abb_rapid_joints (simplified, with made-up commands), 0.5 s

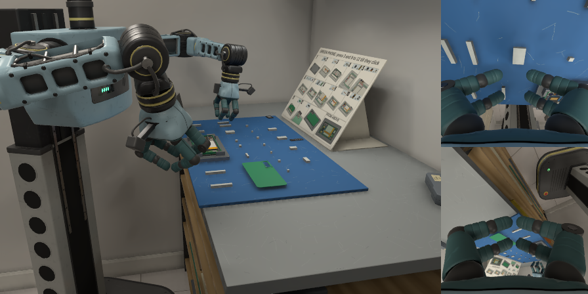R joints 77 84 -67 112 108 -88 -141, 418 -320 139, 7 33 -94, -98 19 0, 4, tips 19 -10 109, 19 10 109, -19 9 109, -19 -10 109. L joints 85 81 -89 124 -84 90 -19, 351 296 51, -15 -8 -99, 47 -88 0, 29, tips 19 22 109, 19 -23 109, -19 -23 109, -19 23 109. Torso joints 652. Base. Camera 651 -918 401, -23 91 -33, 97 24 -1
T_ROB_R: MoveAbsJ [77.4,84.5,-66.5,112.0,108.4,-87.8,-140.6], v10, fine, tool0;
T_ROB_R: g_MoveTo 3.7;
T_ROB_R: Set_thumb [18.6,-9.8,109.2];
T_ROB_R: Set_index [18.6,10.1,109.1];
T_ROB_R: Set_middle [-18.6,9.5,108.7];
T_ROB_R: Set_ring [-18.6,-10.3,108.9];
T_ROB_L: MoveAbsJ [85.2,81.0,-89.0,124.2,-83.6,90.1,-18.9], v10, fine, tool0;
T_ROB_L: g_MoveTo 28.9;
T_ROB_L: Set_thumb [18.5,22.5,109.0];
T_ROB_L: Set_index [18.6,-22.7,109.3];
T_ROB_L: Set_middle [-18.6,-22.5,108.9];
T_ROB_L: Set_ring [-18.6,22.5,109.2];
Set_torso [652.2];
Set_base [0.0,0.0,0.0];

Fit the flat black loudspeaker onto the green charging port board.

T_ROB_R: MoveAbsJ [77.4,84.4,-66.5,112.0,108.3,-87.8,-140.5], v10, fine, tool0;
T_ROB_R: g_MoveTo 3.9;
T_ROB_R: Set_index [18.6,11.0,109.3];
T_ROB_R: Set_middle [-18.6,9.5,108.6];
T_ROB_R: Set_ring [-18.6,-10.4,108.8];
T_ROB_L: MoveAbsJ [83.2,83.0,-87.0,100.3,-86.7,91.0,-42.8], v300, fine, tool0;
T_ROB_L: g_MoveTo 27.8;
T_ROB_L: Set_thumb [18.5,22.4,109.0];
T_ROB_L: Set_index [18.6,-22.5,109.3];
T_ROB_L: Set_middle [-18.6,-21.8,108.9];
T_ROB_L: Set_ring [-18.6,21.8,109.2];
